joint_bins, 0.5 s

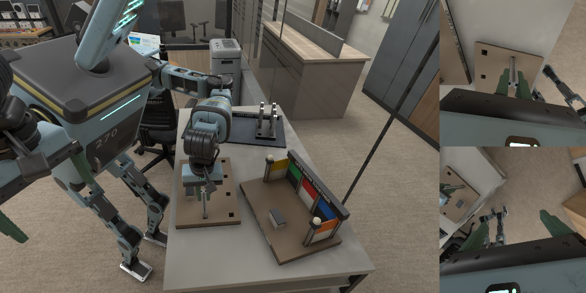R joints 160 67 -93 110 -60 116 -130, 378 -353 394, 0 1 -100, 0 -100 -1, 110. L joints 116 2 -89 82 88 -90 19, 484 -63 133, 0 0 -100, -87 -49 0, 16. Torso joints 395. Base. Camera 710 -450 699, -32 71 -63, 91 41 1

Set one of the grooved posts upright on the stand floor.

128 128 128 128 128 128 128 255 124 128 125 128 124 131 128 0 128 128 128 128
